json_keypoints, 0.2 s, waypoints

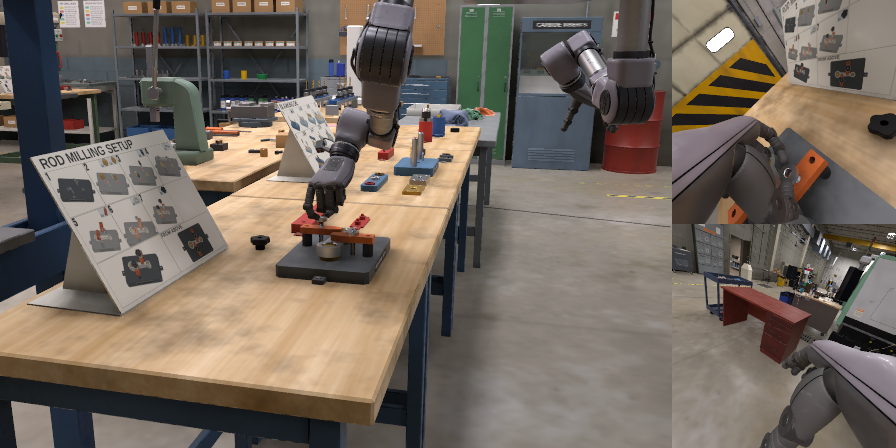R 419 -300 241, 34 -7 -94, -2 -100 7, 96, tips 15 -12 123, 26 105 124, 5 106 125, -16 106 122, -40 102 103. L -4 407 86, -5 1 -100, 87 -50 -5, 11, tips 16 -27 109, 22 -62 110, 5 -45 63, -12 -43 56, -28 -40 51. Base. Camera -1404 391 440, 97 -1 -25, -1 -100 0
{"right": {"points": [378.9, -291.9, 353.5, 420.1, -242.1, 236.9, 418.3, -357.9, 244.6], "thumb": [15.1, -12.1, 123.1], "index": [25.9, 105.5, 124.4], "middle": [5.0, 106.4, 125.3], "ring": [-16.1, 106.3, 121.7], "little": [-39.7, 102.1, 103.2]}, "left": {"points": [2.1, 405.6, 205.5, 9.2, 399.7, 84.8, -17.5, 415.0, 86.5], "thumb": [15.6, -27.2, 108.7], "index": [22.2, -61.6, 110.4], "middle": [5.0, -44.6, 63.1], "ring": [-11.7, -42.5, 55.7], "little": [-27.8, -40.2, 50.6]}, "base": [0.0, 0.0, 0.000]}

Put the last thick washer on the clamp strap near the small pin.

{"right": {"points": [378.2, -291.1, 353.4, 420.3, -242.1, 236.8, 418.1, -357.8, 245.1], "thumb": [15.0, -12.0, 123.1], "index": [25.9, 105.4, 124.4], "middle": [5.0, 106.3, 125.3], "ring": [-16.1, 106.2, 121.8], "little": [-39.7, 102.0, 103.2]}, "left": {"points": [2.3, 405.2, 197.5, 4.5, 402.4, 77.1, -12.8, 412.3, 78.2], "thumb": [16.0, -32.5, 106.6], "index": [21.2, -55.7, 107.6], "middle": [5.0, -44.6, 63.4], "ring": [-11.6, -42.5, 55.6], "little": [-27.3, -39.3, 51.4]}, "base": [-0.2, 0.0, 0.000]}
